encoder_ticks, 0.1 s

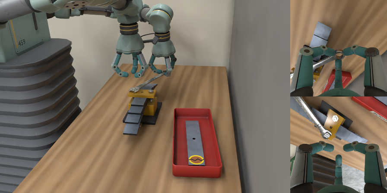R joints 107 5 -109 97 -99 85 -28, 446 43 1012, 0 0 -100, 0 -100 0, 27, tips 0 -22 132, 19 11 132, -18 11 132. L joints 77 41 -80 97 -143 116 73, 528 247 942, 4 8 -100, 53 84 8, 23, tips 0 21 131, 16 -9 130, -16 -10 130. Torso joints 409. Base. Camera 698 -824 1368, -21 87 -44, 98 21 -4
3266,2107,807,3148,921,3012,1724,27,0,-22,132,19,11,132,-18,11,132,2926,2517,1138,3147,423,3371,2879,23,0,21,131,16,-9,130,-16,-10,130,409,0,0,2048

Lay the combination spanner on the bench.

3265,2107,807,3148,921,3012,1724,27,0,-22,132,19,10,132,-18,11,132,2931,2506,1133,3130,428,3365,2855,8,0,11,127,-2,-1,116,1,-1,115,409,0,0,2048
